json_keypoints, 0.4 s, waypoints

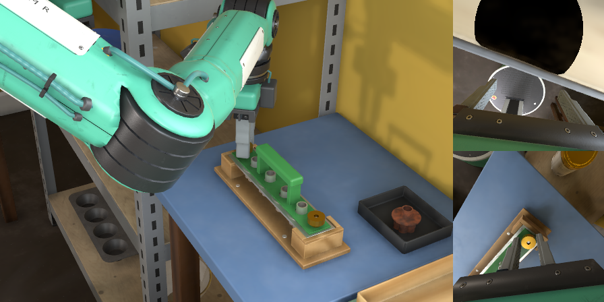R 586 -301 59, 0 0 -100, 77 64 0, 28. L 421 -51 157, 0 0 -100, 0 -100 0, 110. Base. Camera -30 -1025 666, 52 65 -55, 78 -62 0
{"right": {"points": [585.9, -300.9, 179.4, 567.1, -316.5, 59.4, 604.3, -285.8, 59.3]}, "left": {"points": [421.2, -51.3, 276.8, 421.0, -116.0, 156.7, 421.0, 14.0, 156.9]}, "base": [0.0, 0.0, 0.000]}

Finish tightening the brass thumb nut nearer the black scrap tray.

{"right": {"points": [582.3, -304.4, 207.2, 559.8, -323.2, 87.2, 604.6, -286.2, 87.1]}, "left": {"points": [421.0, -51.1, 277.0, 420.9, -116.0, 156.9, 420.8, 14.0, 157.1]}}
